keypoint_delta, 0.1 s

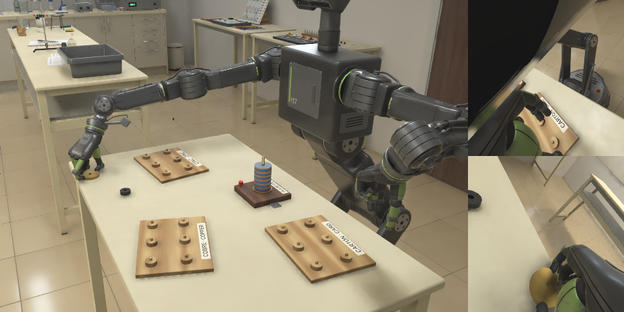R -441 609 1262, -1 100 1, -45 1 -89, 29, tips 15 16 107, 16 78 107, 6 44 67, -9 40 59, -21 39 54. L 304 469 806, 0 100 0, 13 0 -99, 55, tips 15 -12 124, 24 -81 125, 7 -82 126, -9 -40 66, -21 -39 59. Base. Camera 605, 0 39 92, 100 0 0

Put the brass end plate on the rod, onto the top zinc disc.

R499502499495500487508500513t501515496i502484495m500500497r499501498l500501498 L498500499500501495499501504t500501500m500500500r500500499l499500500 B500500500
